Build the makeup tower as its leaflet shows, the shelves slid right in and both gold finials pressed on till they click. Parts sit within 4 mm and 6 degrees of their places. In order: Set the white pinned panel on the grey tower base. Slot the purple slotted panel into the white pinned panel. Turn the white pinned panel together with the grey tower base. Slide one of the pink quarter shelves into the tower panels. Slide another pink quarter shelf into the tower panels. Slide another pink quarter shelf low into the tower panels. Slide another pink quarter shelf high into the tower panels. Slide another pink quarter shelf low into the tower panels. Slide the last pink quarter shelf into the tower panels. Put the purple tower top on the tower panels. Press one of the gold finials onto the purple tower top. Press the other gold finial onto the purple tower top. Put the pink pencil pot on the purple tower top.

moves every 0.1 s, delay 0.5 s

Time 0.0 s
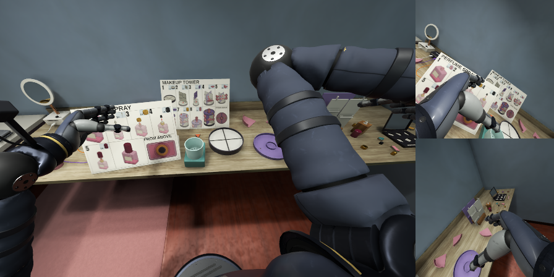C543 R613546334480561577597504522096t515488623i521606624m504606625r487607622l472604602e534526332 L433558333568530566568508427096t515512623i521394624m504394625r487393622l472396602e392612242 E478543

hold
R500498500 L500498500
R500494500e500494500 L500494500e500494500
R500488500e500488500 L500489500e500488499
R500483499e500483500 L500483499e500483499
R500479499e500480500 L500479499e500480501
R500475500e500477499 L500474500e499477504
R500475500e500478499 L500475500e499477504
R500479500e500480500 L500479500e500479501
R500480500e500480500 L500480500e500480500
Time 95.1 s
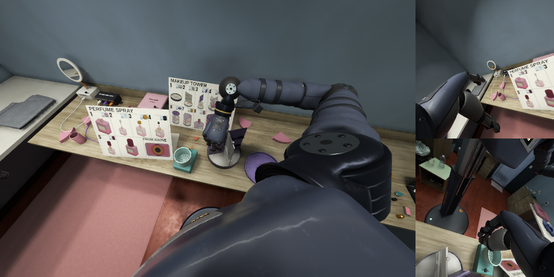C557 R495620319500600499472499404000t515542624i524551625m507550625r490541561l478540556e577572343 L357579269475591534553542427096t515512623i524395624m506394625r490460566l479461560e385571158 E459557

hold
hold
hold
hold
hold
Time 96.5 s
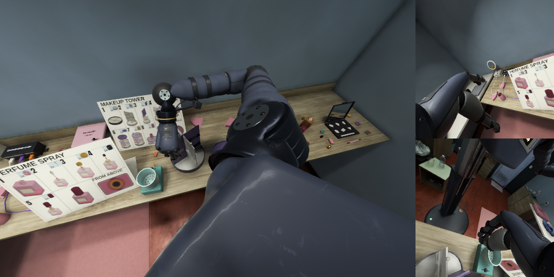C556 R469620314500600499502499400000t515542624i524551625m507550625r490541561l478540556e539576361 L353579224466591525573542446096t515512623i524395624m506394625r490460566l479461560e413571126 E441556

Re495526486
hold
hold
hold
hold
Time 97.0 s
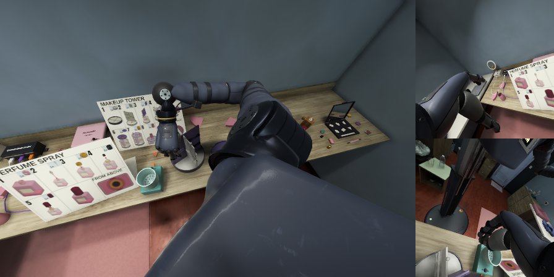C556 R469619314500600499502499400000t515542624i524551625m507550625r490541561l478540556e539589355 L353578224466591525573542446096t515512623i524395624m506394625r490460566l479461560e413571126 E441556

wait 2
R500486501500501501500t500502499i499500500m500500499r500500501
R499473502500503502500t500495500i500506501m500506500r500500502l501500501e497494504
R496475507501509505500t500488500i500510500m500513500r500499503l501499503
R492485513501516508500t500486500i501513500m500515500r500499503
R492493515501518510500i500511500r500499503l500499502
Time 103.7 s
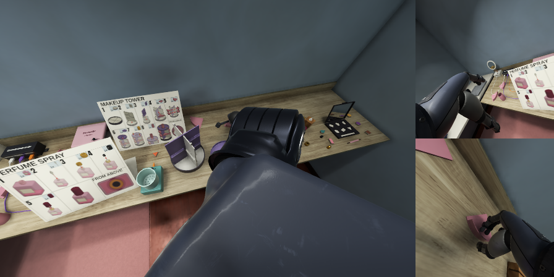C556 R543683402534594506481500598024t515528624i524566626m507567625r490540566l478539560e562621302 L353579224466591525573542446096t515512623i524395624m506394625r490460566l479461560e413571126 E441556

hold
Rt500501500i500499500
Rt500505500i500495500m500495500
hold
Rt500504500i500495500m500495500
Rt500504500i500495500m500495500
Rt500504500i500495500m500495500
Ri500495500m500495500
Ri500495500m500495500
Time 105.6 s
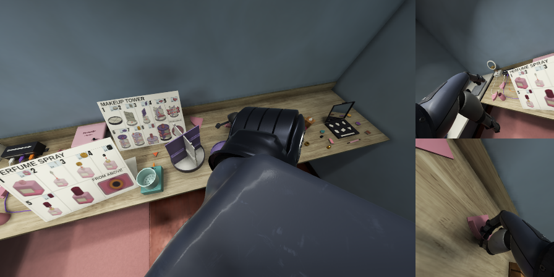C556 R543684402534594506481500598000t515538624i524552624m506552624r490540564l479539558e562621302 L353579224466591525573542447096t515512623i524395624m506394625r490460566l479461560e413571126 E441556

R483470504501489500500l500500498
R473477507500483500500
R467487508500480500500t501512496i499493497m499494497r500501498l500501498
R465492508500479500500t501511496r500501498
R465493508500478500500t501512495m499493496
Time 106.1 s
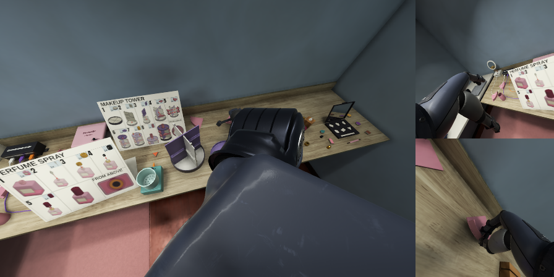C556 R542669402531594516479490597000t515538624i523552625m507552625r490540561l479539555e566619298 L353579224466591525573542447096t515512623i524395624m506394625r490460566l479461560e413571127 E441556

R465493507500478501500t502514495i498492497m499492496r500501498l500501499
R466493505500478501500t502516494
R468493503500478501500m499492496r500501499l500501499
R469493502500477501500i498491496r500502499
R470493500500477501500
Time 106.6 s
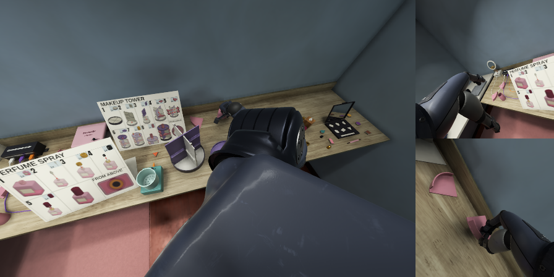C556 R524661406524593527445490583000t515538624i524552625m506552625r490541558l478541552e573611309 L353579224466591525573542446096t515512623i524395624m506394625r490460566l479461560e413571126 E441556

R470493498500478500500
R471493496499478500500
R472492495499478501500
R474492494500478501500
R476493493500478500500e487465530
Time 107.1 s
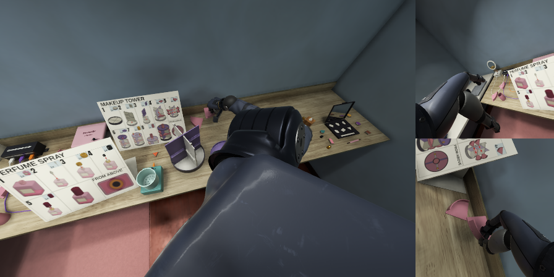C556 R505658408510593534415490552000t515538624i524551625m506552624r490543556l478542551e577597325 L353579224466591525573542446096t515512623i524395624m506394625r490460566l479461560e413571126 E441556

R478493493500478500500e488488516
R479492492500478501500
R481492490501477501500
R483493489501477501500
R484493490501478500500
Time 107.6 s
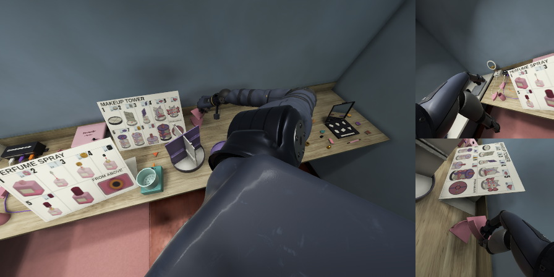C556 R490654405496594535401490513000t515538624i524551625m506552624r490543556l478542551e573576344 L353579224466591525573542447096t515512623i524395624m506394625r490460566l479461560e413571126 E441556

R486492490501478500500
R488492489501477500500t501513495i498492497m500493496
R490493489501477501500t501511496i498493497m500493496
R493493490500478501500t501513496i498492497
R495493490500478500500t502515495i497491496m499492495
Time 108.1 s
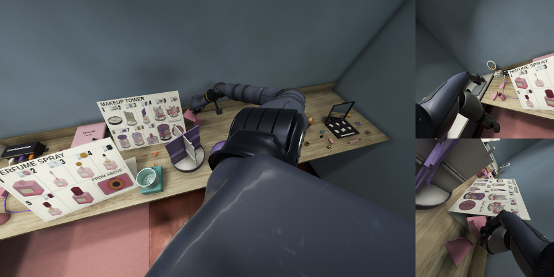C556 R478650399480593531406490468000t515538624i524552625m506552625r490543556l478542551e567584345 L353578224466591525573542446096t515512623i524395624m506394625r490460566l479461560e413571126 E441556

R497493490500478500500t501510497i498492497m499494497e485499509
R498493490499478500500t501511496i498491496
R500492492499478499500t501510497
R502492492499478499500
R504492492498478499500i498492497
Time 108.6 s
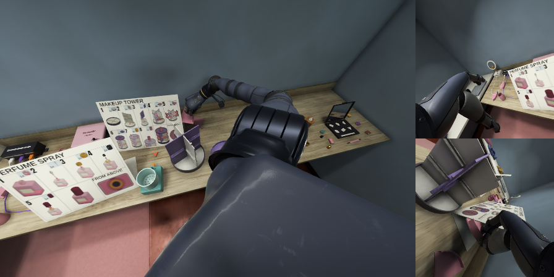C556 R474646394469592523425491434000t515538624i524553626m506552625r490543556l478542551e560587348 L353578224466591525573542446096t515512623i524395624m506394625r490460566l479461560e413571126 E441556

R505493492498478499500
R504498490499480499500t501512496
R502506486499483498500t501513495i498491496m500493496
R500514483499488499500t501516494m500492495
R499521481t502517494
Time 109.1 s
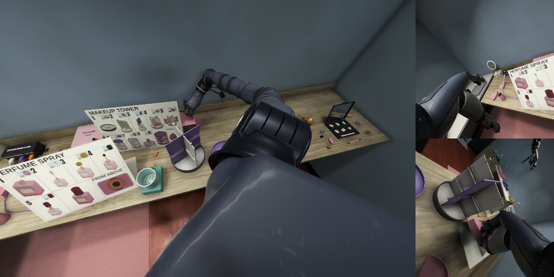C556 R474642389463593507458490410000t515538624i524553625m506552625r490543556l478542551e550587352 L353579224466591525573542446096t515512623i524395624m506394625r490460566l479461560e414571126 E441556

R498521481i497491496
R498516483
R499509489t501513495i498493497m498494496
R500504496t501511497i499494498m499495497
hold
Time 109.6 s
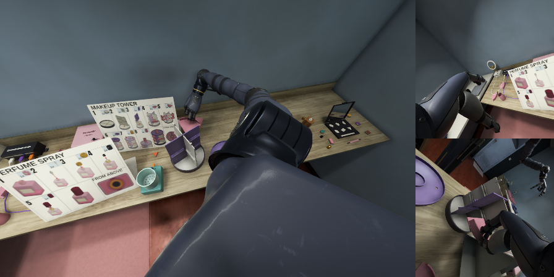C556 R475647380464593496483489402000t515538624i524551625m507551624r490543556l478542551e546590353 L353579224466591525573542446096t515512623i524395624m506394625r490460566l479461560e414571126 E441556

hold
hold
R500499499
R500500496500498499500
R500501492499497499500
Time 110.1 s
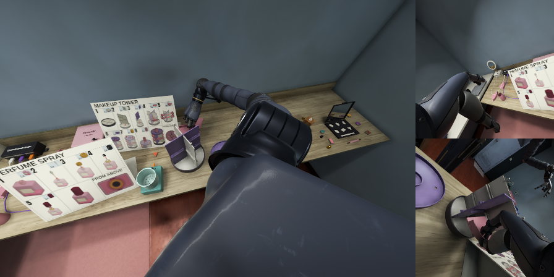C556 R474652376464593496483489402000t515538624i523552625m507552624r490543556l478542551e547592351 L353579224466591525573542446096t515512623i524395624m506394625r490460566l479461560e413571126 E441556

R499501490498497499500
R499501491498497499500
R499501493499498499500
R499501493
R500500493
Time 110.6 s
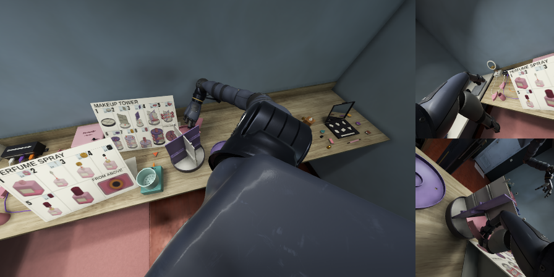C556 R474652374465593494485489402000t515538624i523552625m507552624r490543556l478542551e547593351 L353579224466591525573542446096t515512623i524395624m506394625r490460566l479461560e413571126 E441556

R500499494e504496501
R500500494
R499500494
hold
hold
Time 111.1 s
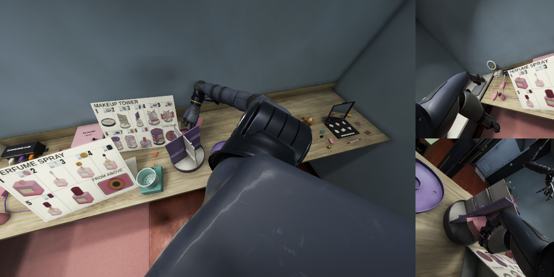C556 R474653369466594492488487402000t515538624i523552625m507552624r490543556l478542551e548593350 L353579224466591525573542446096t515512623i524395624m506394625r490460566l479461560e413571126 E441556

hold
Rt501506498i499497499m499497499
Rt500499500i500499500m500499500
Rt500498500i500501500m500501500
Rt500497500i500503500m500503500
Rt500497500i500504500m500504500
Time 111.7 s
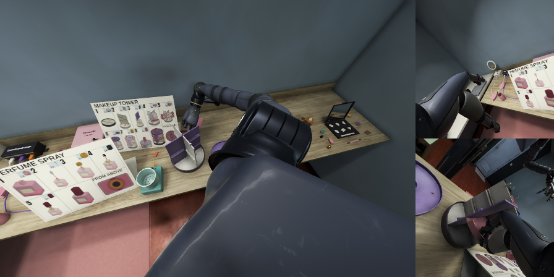C556 R474653367466594492488487402000t515538624i523552625m507552624r490543556l478542551e549592350 L353579224466591525573542446096t515512623i524395624m506394625r490460566l479461560e413571126 E441556

Rt500493500i500510500m500509500r500499502l500499501
Ri500510500m500510500r500497503l501497503
Ri500508500m500508501r500498506l500499504
Rr500499504l500499503
Rr500500503l500501504
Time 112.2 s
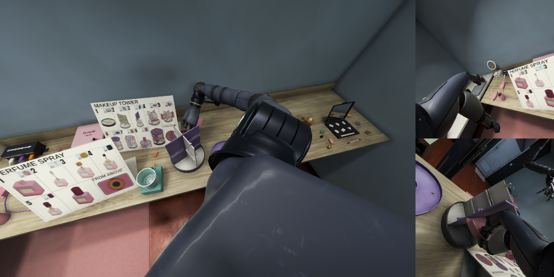C556 R474653367466594492488487402006t515534625i523555625m507555624r490543556l478542551e549592350 L353579224466591525573542446096t515512623i524395624m506394625r490460566l479461560e413571126 E441556

Rr500500502l501499504
Rl501499504
Rm499501500r500500502
Rr500500502
hold
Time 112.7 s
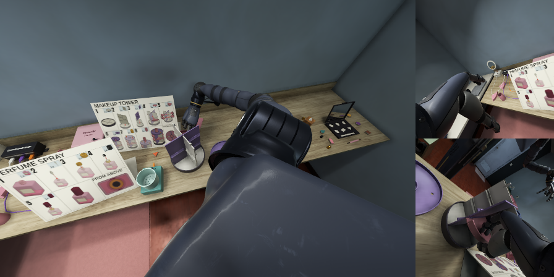C556 R474653367466594492488487402022t515528625i523565625m507565625r490541561l478540555e549592350 L353579224466591525573542446096t515512623i524395624m506394625r490460566l479461560e413571126 E441556

Rr500500502
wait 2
R500495500
R500486500
R501478504
R502474511
R502469518
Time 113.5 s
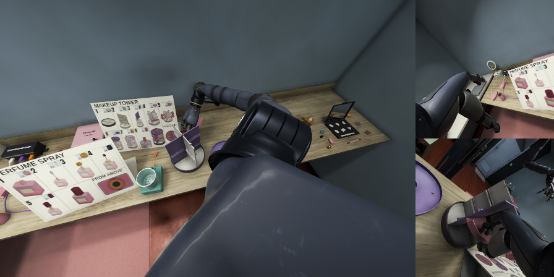C556 R474653367466594492488487402022t515528625i523565625m506566625r491540566l479539559e549592350 L353579224466591525573542446096t515512623i524395624m506394625r490460566l479461560e413571126 E441556

R502463524
R502459525500503500500
R500458522500509501500
R498463517501515502500
R497473509501519502500e521481500
